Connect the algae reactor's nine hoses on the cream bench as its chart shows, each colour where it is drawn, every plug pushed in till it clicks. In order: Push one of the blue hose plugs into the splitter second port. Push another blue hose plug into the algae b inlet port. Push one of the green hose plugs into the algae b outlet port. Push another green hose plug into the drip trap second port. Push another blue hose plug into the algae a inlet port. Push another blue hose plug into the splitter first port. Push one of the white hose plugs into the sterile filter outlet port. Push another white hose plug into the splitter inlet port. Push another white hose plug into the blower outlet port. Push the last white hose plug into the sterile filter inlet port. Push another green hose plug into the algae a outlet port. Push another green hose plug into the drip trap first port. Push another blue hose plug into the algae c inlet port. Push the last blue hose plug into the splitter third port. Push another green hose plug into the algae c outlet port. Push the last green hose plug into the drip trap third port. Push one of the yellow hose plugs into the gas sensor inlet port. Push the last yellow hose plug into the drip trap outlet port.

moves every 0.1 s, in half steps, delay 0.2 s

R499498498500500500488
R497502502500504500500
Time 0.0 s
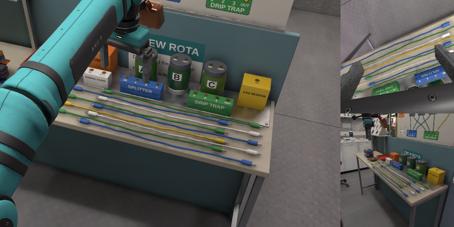C541 R476632445500600500411500546110

R494512509498508501460
R487530524497518502465
R477548540495530503460
R468568556492542506467
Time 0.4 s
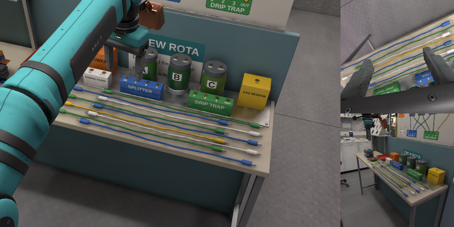C541 R475634446500600499413500549066

R462582568490550507478
R460592576490556510500
R457594579492558510500
R457594579494558512500
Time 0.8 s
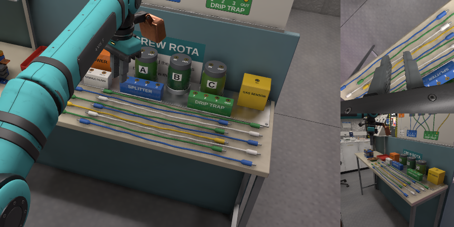C541 R470646457496600495428500569020

R457594579494558512500
R456596580495558513500
R457596581496560512500
R457596581498560514500
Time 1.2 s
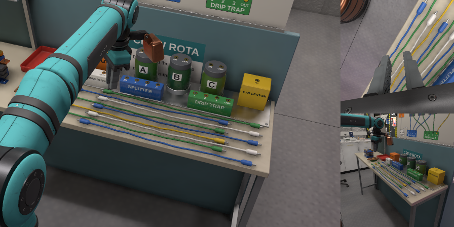C541 R462663471487599493457500590020

R458594580499560513500
R457594579500558514500
R459594577502556513500
R465590568502550513500
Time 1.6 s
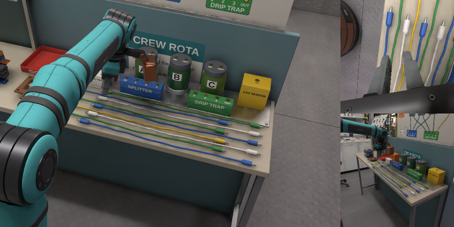C541 R453683488476597499497501600020

R471580557502542510500
R480562538503530508500
R488542521
R496520508503508500500
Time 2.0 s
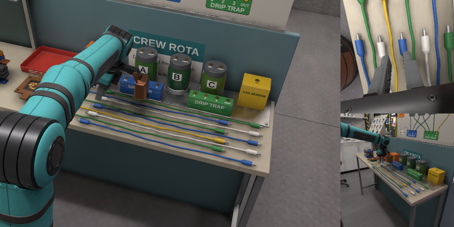C541 R448697498471595506522501597020

R500508500
hold
hold
hold
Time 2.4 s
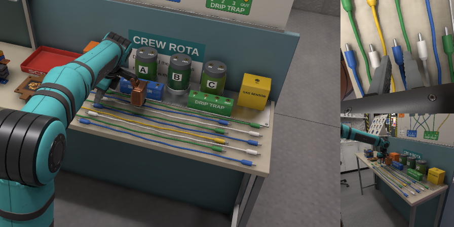C541 R447701500470595509528500596020

hold
hold
R500494497
R502494496
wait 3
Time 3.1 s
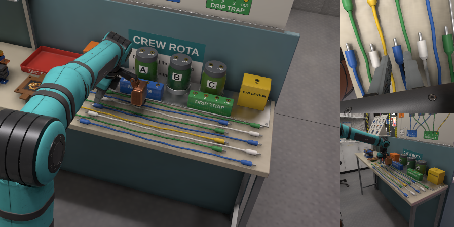C541 R447701500470595509528500596020

R499504498
R499514498500498500500
R499528498
R499534498
R499530498
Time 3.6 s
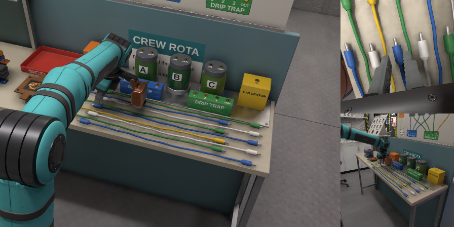C541 R447703500470595508527500596020

R500520497
R500510497
R500504497500500500496
R500504497
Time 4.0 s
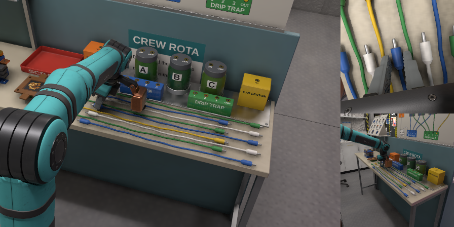C541 R447708500470595508527500596020

R500506497
R502506499
hold
hold
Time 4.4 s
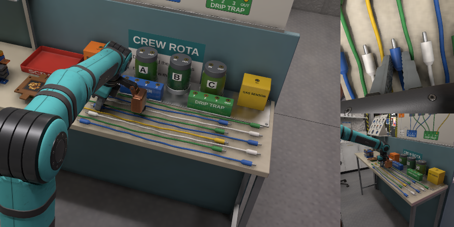C541 R447710500470595508527500596016

R500500497500500500484
hold
hold
hold
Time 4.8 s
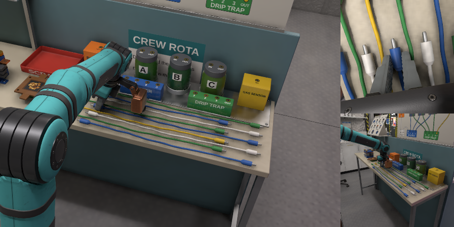C541 R447710500470595508527500596015

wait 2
R500492497
R502484499500500497500
R506468501500498493500
R512452504497494485500
R523436508493490473500
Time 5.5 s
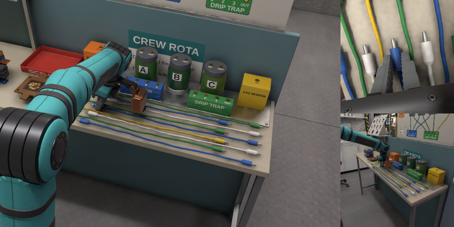C541 R447708500471595508527500596014

R534426513491484462500
R543424519489480449500
R550426523490478441500
R554434526491476435500
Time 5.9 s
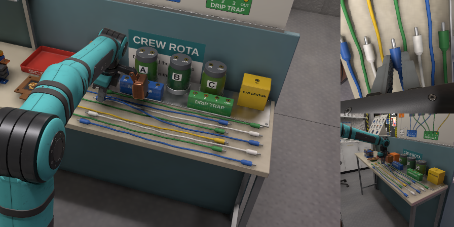C541 R450699501484599504521500598014

R554442526493476434500
R554450526496474435500
R555458527499474432500
R557462526502474433500
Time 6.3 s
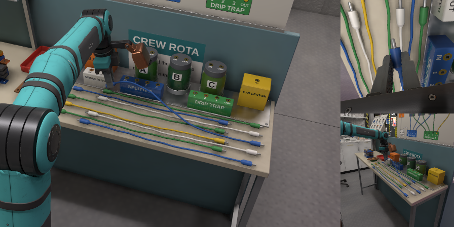C541 R459688506520598499507500600014

R557468526505474433500
R554476526508474434500
R554484526510474434500
R554494526513474435500
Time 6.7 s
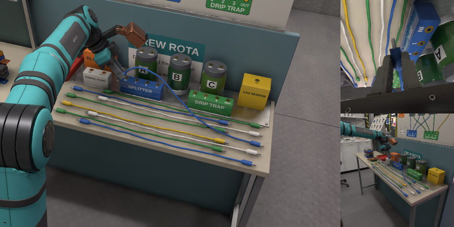C541 R470681512560579506490500599014

R554502526514476436500
R553510524514478444500
R552516522514482454500
R547520518510486469500
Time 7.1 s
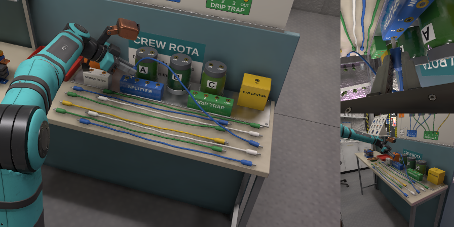C541 R479680516582554520477500597014

R541520513506490481500
R528514509
R521510505
hold
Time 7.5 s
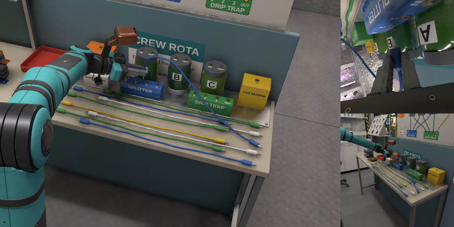C541 R487683520589533530468500595014

hold
hold
hold
hold
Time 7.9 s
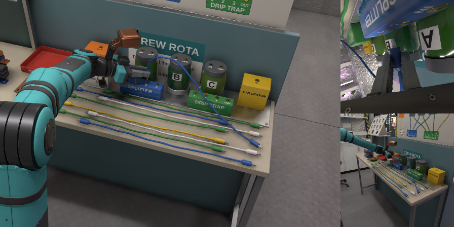C541 R490685521589532531467500594014

hold
hold
hold
R502500496500500497500
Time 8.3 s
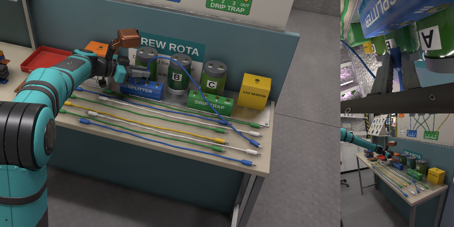C541 R490685521589532531467500594014

R503504498
R503512498
R502516499
R500518497
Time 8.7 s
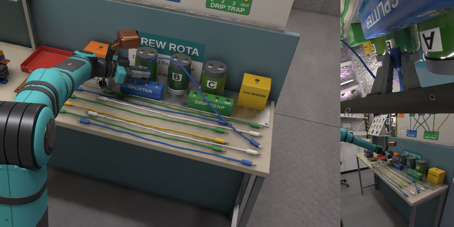C541 R490686521590531531467500594014

R500518497
R500518497
R500522497500502500500
R500520497
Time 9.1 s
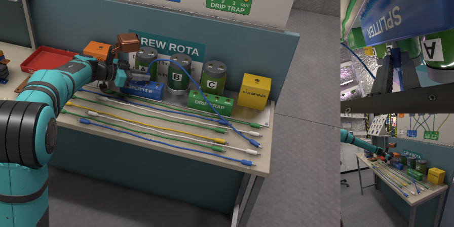C541 R490689521590530532467500594014

R500518497
R502516499
R502508499
R503502498
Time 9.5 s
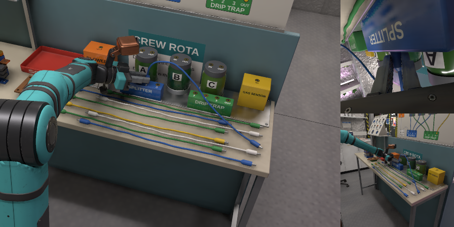C541 R490691521590529531468500595014

R503496498
hold
hold
R500494497
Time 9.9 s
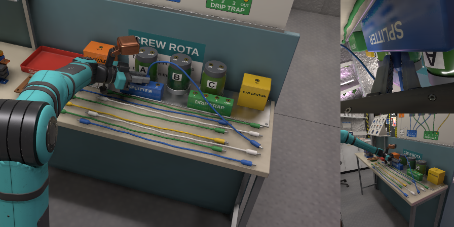C541 R490691521590530531468500595014

hold
hold
R500494497500500500515
R500494497500500500506
R500496497
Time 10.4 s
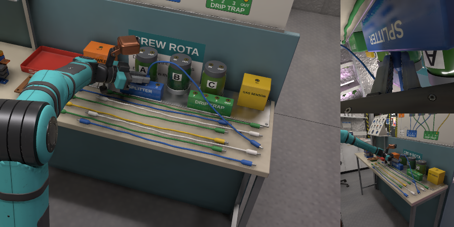C541 R490691521590531531468500595022

hold
R498496497
R490492492
R478486489501498502500
R465480481500496503500
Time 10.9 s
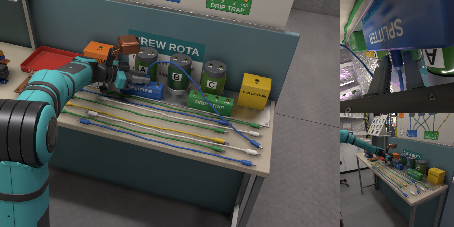C541 R490691521590531531468500595020

R465474474497492509503
R472472466493486517500
R493472461488478528500
R516476457483472539500
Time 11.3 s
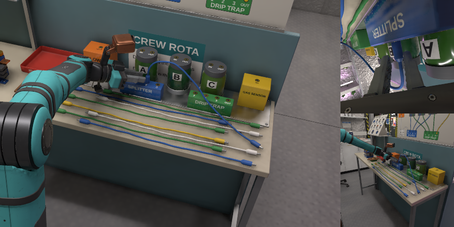C541 R485688518589533532466500594023

R532480456479466544503
R539482458478466542500
R537482462477466538500
R536484465478468532500
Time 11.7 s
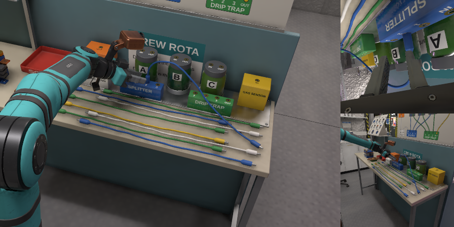C541 R487685511572556541449501586026

R538486464479468529500
R543488463478468525500
R546486461480466524500
R547488460479466522500
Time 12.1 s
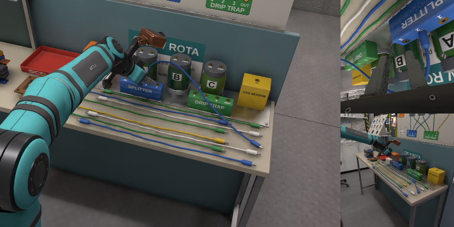C541 R492683505553572544435501576026

R552488456476464522500
R557488453472460519500
R565490450469454519500
R573492447468450517500
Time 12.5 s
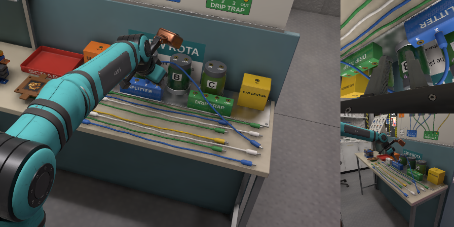C541 R502681498530586542419500559026

R584496446469446515500
R593504445468442510500
R603510445470438506500
R609514446472436505500
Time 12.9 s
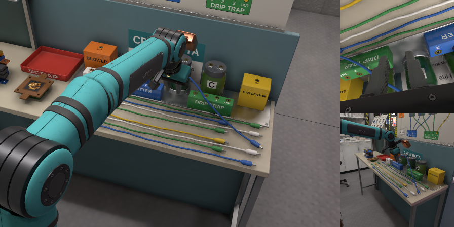C541 R515680489510595530405500531026

R613516448472436502500
R614520447472436498500
R614522447472434495500
R614526447473434492500
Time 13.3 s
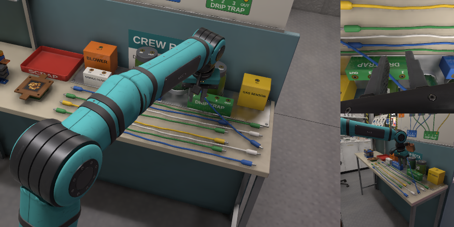C541 R535683480499599515400500492026

R617532448473434489500
R618538449473436485500
R617540450476436483500
R613544453476438480500
